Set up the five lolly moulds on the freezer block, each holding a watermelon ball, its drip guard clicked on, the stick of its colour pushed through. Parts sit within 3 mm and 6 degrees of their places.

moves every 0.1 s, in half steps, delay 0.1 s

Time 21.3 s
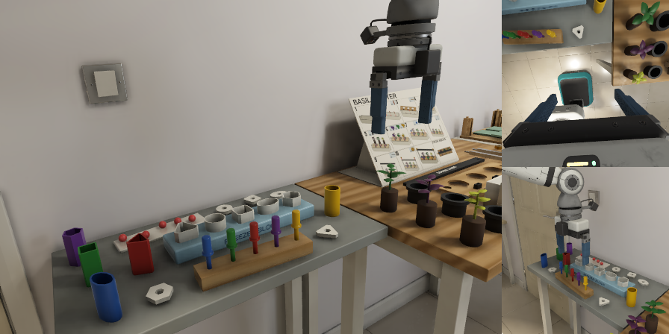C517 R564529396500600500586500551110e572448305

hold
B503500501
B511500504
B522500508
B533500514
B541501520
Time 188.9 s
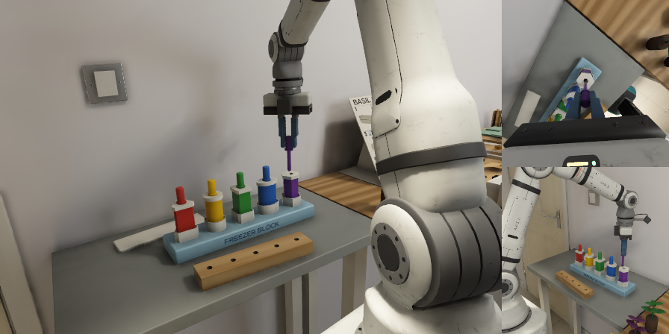C517 R521551459500600500595500469016e541457375

hold
hold
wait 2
R500506500
R502514500
R502524500
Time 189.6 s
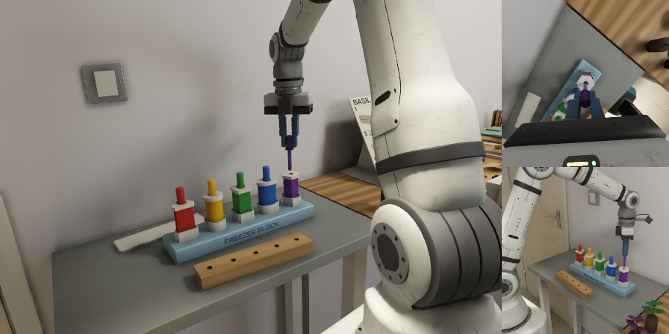C517 R521551460500600501595500469016e541457375

R502532500
R500536500
R500536500
R500536500
R500536500
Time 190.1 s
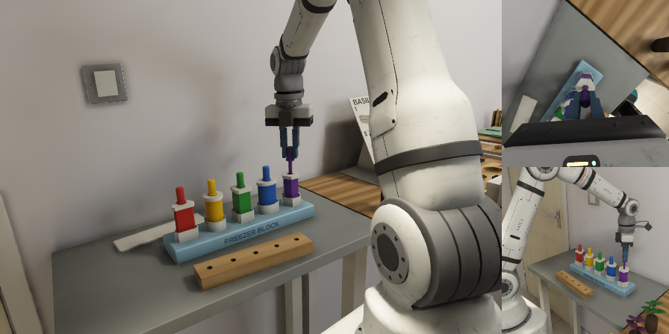C517 R522559460500600501595500469016e541459378

R500534500
R500528500
R500520500
R500512500
hold
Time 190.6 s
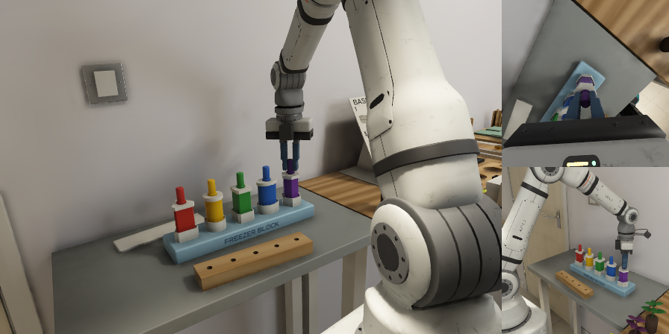C517 R522567460500600501595500469016e540461382

hold
R500500500500500498511
hold
hold
hold
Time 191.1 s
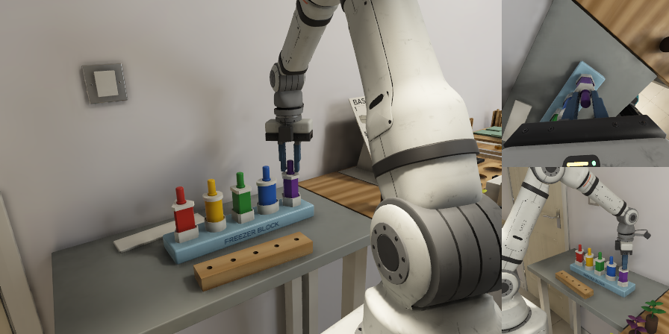C517 R521568460501600501595499469027e540461382

hold
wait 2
R500480500500500500540
R500460500500500500540
R502442498500500502540
R503438494500500500540
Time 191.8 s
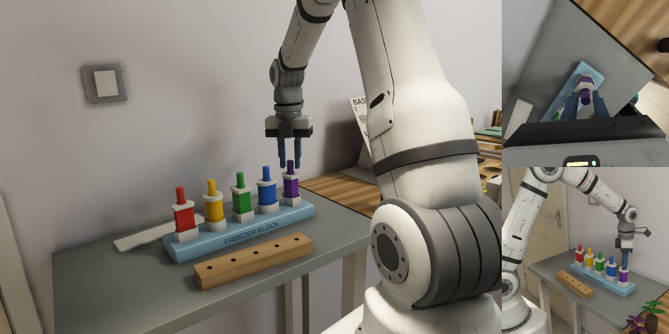C517 R521564460501600501595499469028e540460380

R504438481500500500540
R506442465500500500540
R513448440500500500540
R517452425500500500540
R517460423500500500537
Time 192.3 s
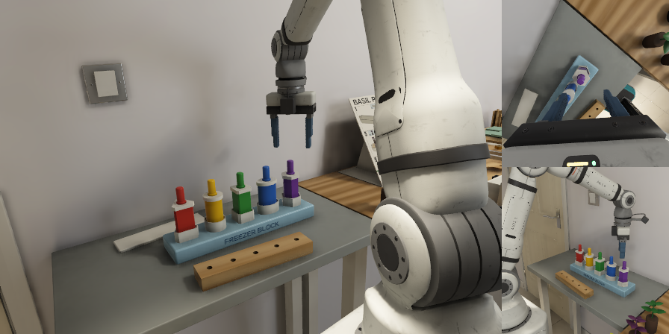C517 R523549453500600501595500469074e543455369

R514468434
R511480454
R507486471
R504494485
hold
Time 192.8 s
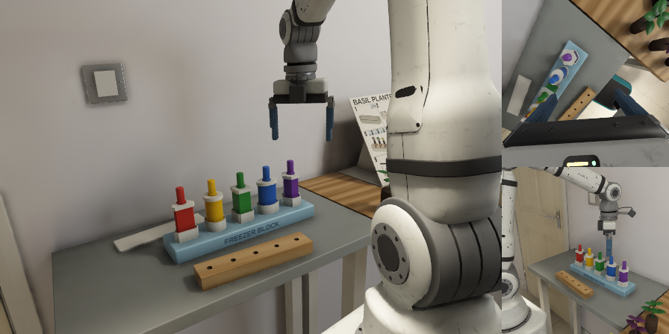C517 R526542439500600502595500469110e546450353

hold
hold
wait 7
R500498500
hold
hold
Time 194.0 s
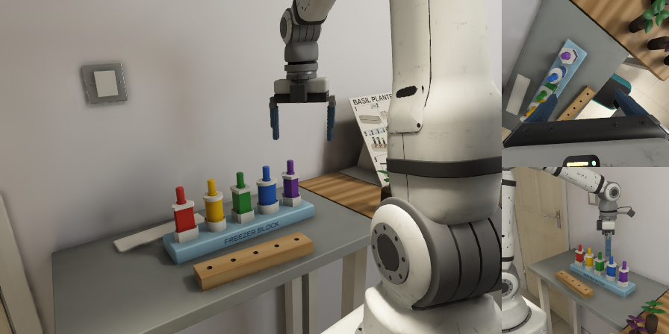C517 R527542438500600501595500469110e546450352

hold
hold
hold
hold
hold
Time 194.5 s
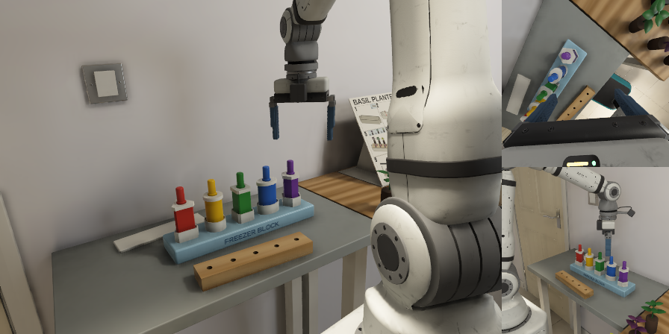C517 R527542438500600501595500469110e546450352

done
